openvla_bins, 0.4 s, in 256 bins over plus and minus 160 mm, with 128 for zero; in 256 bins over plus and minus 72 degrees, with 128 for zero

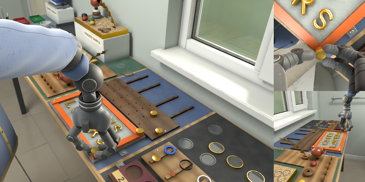R -130 187 804, -3 84 55, 97 15 -18, 14, tips 0 -20 158, 15 18 160, -15 16 160. Base. Camera 623, 2 -84 -55

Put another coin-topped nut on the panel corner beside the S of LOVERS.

128 129 129 128 135 133 0 128 128 128 128 128 128 128 128 128 128 128 128
